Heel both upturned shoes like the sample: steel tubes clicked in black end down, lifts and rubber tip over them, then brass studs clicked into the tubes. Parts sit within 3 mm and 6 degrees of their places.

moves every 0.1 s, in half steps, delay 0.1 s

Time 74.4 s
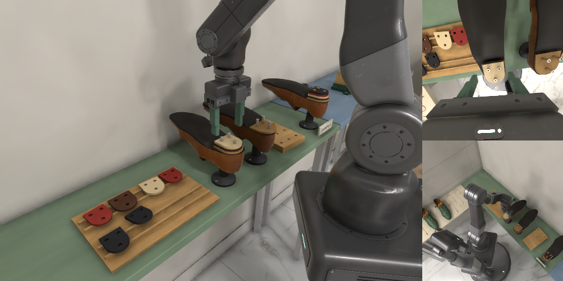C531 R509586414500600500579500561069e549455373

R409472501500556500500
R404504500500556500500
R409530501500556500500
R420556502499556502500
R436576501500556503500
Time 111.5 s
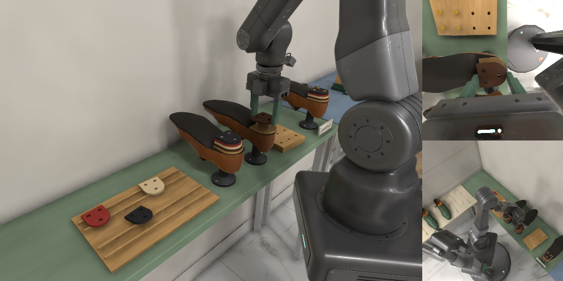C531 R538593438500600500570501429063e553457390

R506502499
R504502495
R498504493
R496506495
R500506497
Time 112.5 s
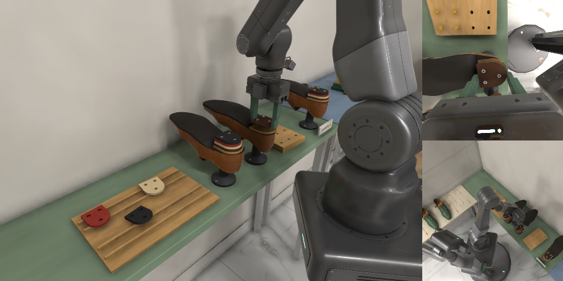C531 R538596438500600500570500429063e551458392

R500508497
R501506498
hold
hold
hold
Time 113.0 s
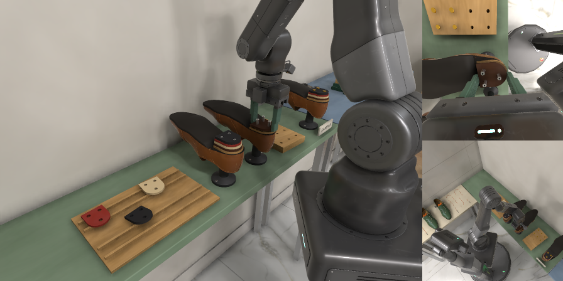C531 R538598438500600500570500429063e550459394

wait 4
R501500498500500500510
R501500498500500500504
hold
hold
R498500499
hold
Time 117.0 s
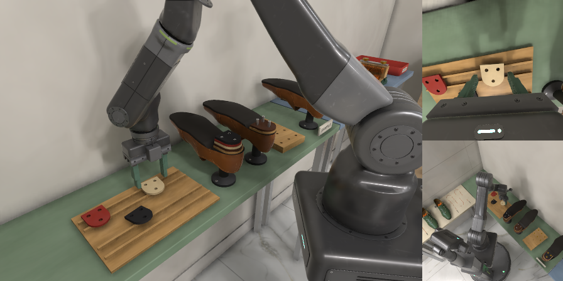C531 R460622403500600500578500563067e500483377

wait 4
R503498500
hold
hold
hold
R500510500499500502497
R500522500
R500524500
R501516498502500501500
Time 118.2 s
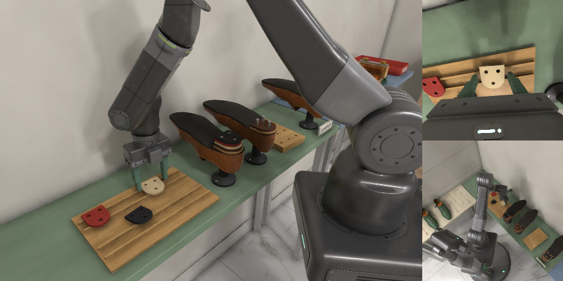C531 R460625404500600499578501563067e498485378

R503508500
R503502500
hold
R501498498
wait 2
R501498498500500500460
R501498498500500500460
R503498500500500500460
R503500500
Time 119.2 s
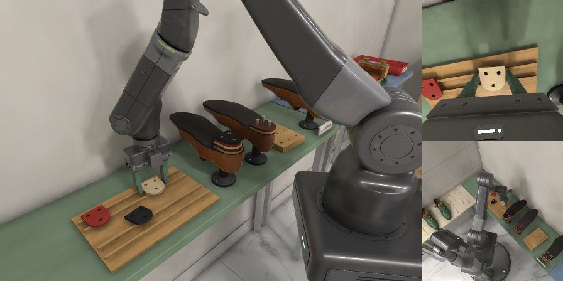C531 R460626403499600500578501563064e497486378

R501500498500500500460
R501500498500500500490
R501498498500500500490
R503486500500500500490
R502470501
R504450501
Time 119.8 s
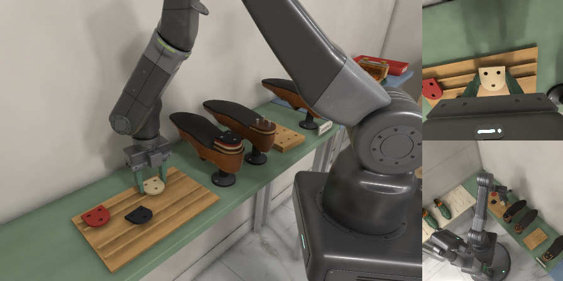C531 R460625403500600500578500563056e497486378

R509434502500498500500
R521420509
R535412517500498500500
R550412523500496500500
R564420529
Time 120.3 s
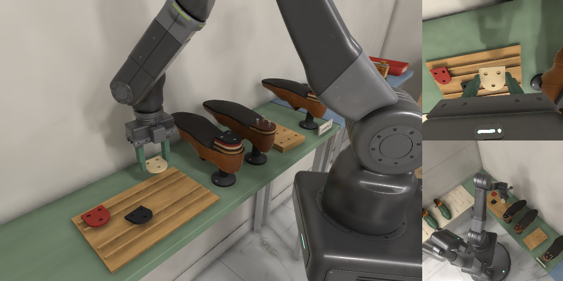C531 R464607406499600500577501564056e511473376

R577432534500498500500
R585444537500496500500
R590454541
R592462540501498498500
R597470541501498498500
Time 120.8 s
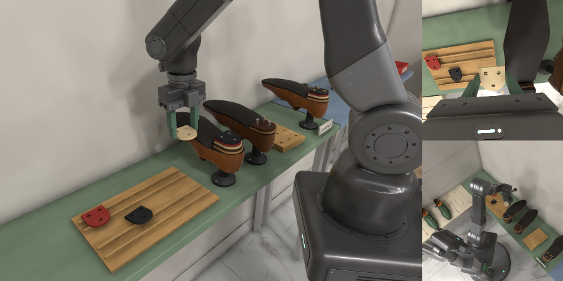C531 R485590415499600500575501566056e532461378

R597478544501496498500
R597484544
R597490544500498500500
R599496545500496500500
R599502545
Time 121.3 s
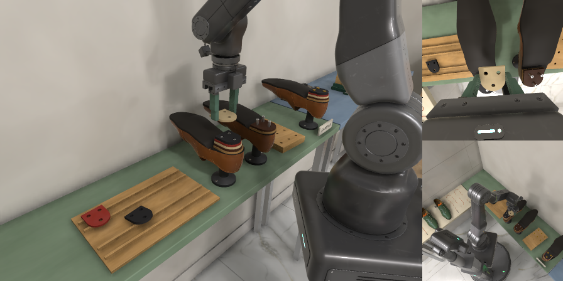C531 R511584427499600499573501568056e548456379

R594510542501498498500
R585514537501496498500
R570520531
R550524523501498498500
R527526513
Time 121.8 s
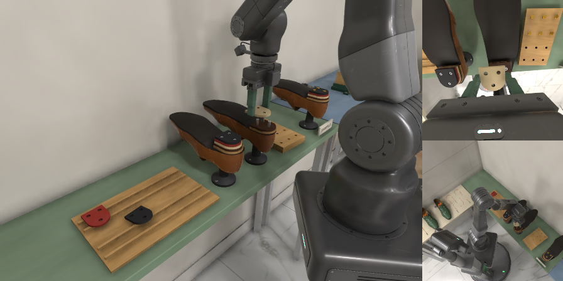C531 R535587438499600499571502570056e555455385

R511524506
R503514500
R500504497
hold
hold
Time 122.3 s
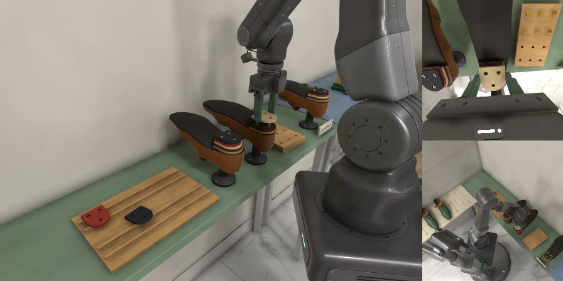C531 R538592441499600500571501571056e554457390

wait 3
R498500499
hold
R500498497
hold
hold
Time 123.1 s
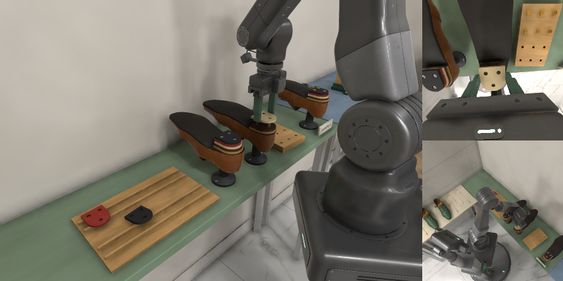C531 R538592440499600500571501571056e553457390

R500502497
R500504497500498500500
R502506497
R504504495
R501502496
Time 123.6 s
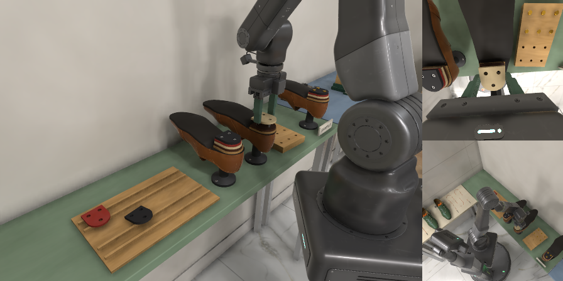C531 R538593440499600500570501571056e553458391

R497502498
R496502499
R499504502
R504504501
R505504496
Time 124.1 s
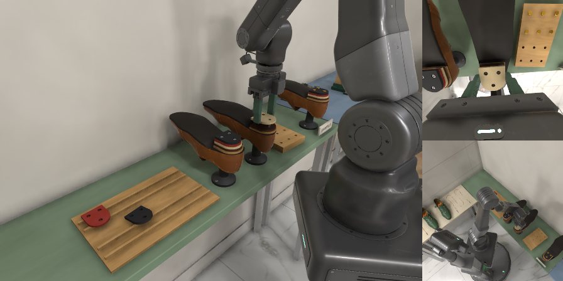C531 R538594440499600500570501571056e553458391

R502500494
R501504496
R500508497500500500500
R500508497
R500506497
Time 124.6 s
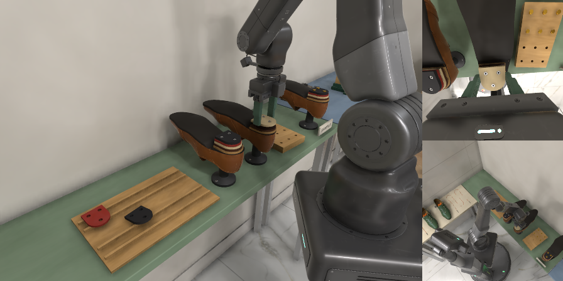C531 R538595440499600500570501571056e552458392

R501506498
R501508498
R500508497
R500504497
hold
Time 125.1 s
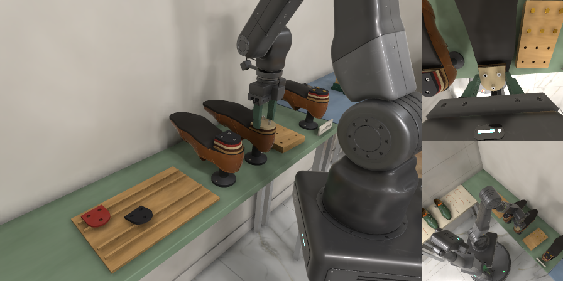C531 R538597440499600500570501571056e551459394

hold
R501502498500500500510
R501502498500500500506
hold
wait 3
R500490497
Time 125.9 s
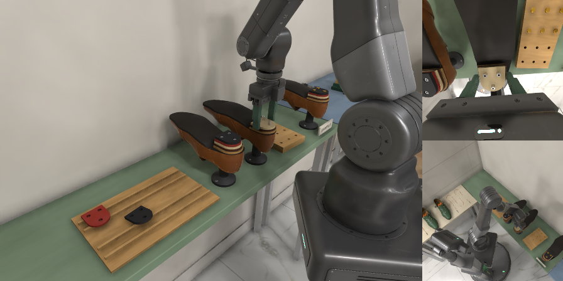C531 R538598440499600500570501571062e550459395

R500476497
R490464493
R477456485
R453460469
R430474454
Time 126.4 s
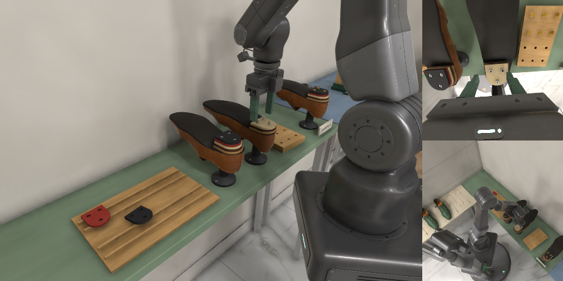C531 R534590438499600500570501571062e553457388

R412488443
R405496440
R402500440
R404504442
R405508440499498502500
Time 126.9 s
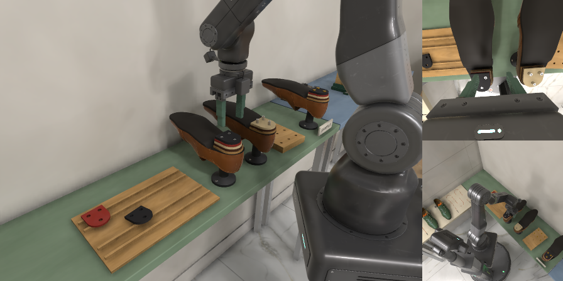C531 R510587423500600500570500571062e548456379

R405510440
R405514440
R404516442
R404518442500500500500
R407520441
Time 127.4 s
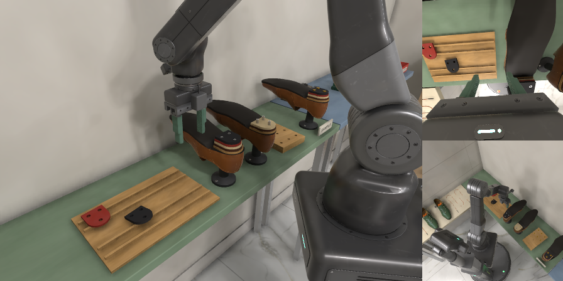C531 R484591407500600500569500572062e534460374

R407522441
R405524443
R407528444
R410532444499498502500
R411536445
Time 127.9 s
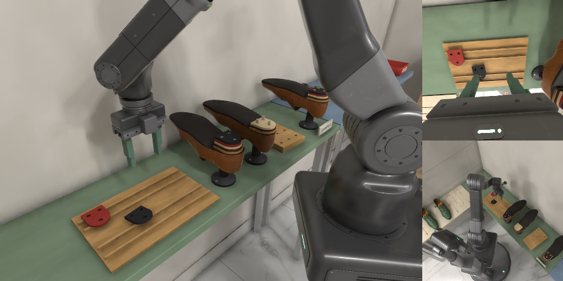C531 R458598391500600501569499572062e516468368

R414540447
R419546451
R427554454
R442558463
R461558475
